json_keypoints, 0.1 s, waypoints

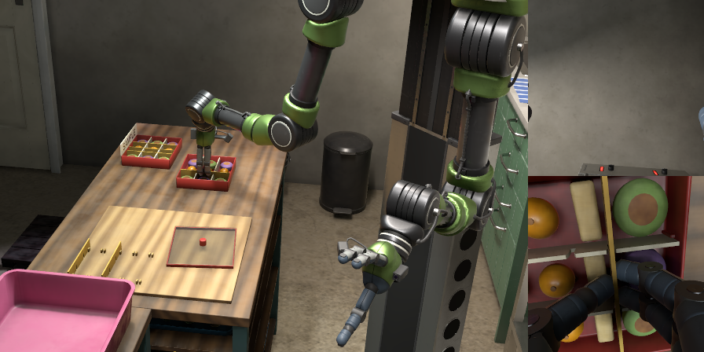R 146 -680 42, 7 8 -99, 65 75 11, 0, tips 0 -9 145, 12 7 146, -12 7 146. L 530 383 363, 94 34 0, 0 0 -100, 126, tips 0 75 145, 12 -74 147, -12 -74 147. Base. Camera 1175 1027 1023, -53 -72 -45, -81 58 3
{"right": {"points": [138.1, -689.6, 160.9, 139.9, -687.5, 40.5, 153.0, -672.5, 42.6], "thumb": [0.0, -8.5, 144.6], "index": [11.5, 6.9, 146.3], "middle": [-11.5, 6.7, 146.4]}, "left": {"points": [417.6, 341.6, 362.2, 530.7, 382.7, 289.7, 530.0, 382.7, 435.8], "thumb": [0.0, 75.2, 145.4], "index": [11.5, -74.0, 146.6], "middle": [-11.5, -74.0, 146.6]}, "base": [0.0, 0.0, 0.000]}

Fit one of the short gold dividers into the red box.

{"right": {"points": [138.0, -690.1, 161.2, 139.8, -688.1, 40.8, 152.9, -673.1, 42.9], "thumb": [0.0, -9.6, 144.6], "index": [11.5, 7.4, 146.3], "middle": [-11.5, 7.1, 146.3]}, "left": {"points": [417.6, 342.2, 362.7, 530.3, 383.2, 289.6, 530.6, 382.6, 435.7], "index": [11.5, -74.1, 146.5], "middle": [-11.5, -74.1, 146.5]}, "base": [0.1, -0.1, 0.001]}
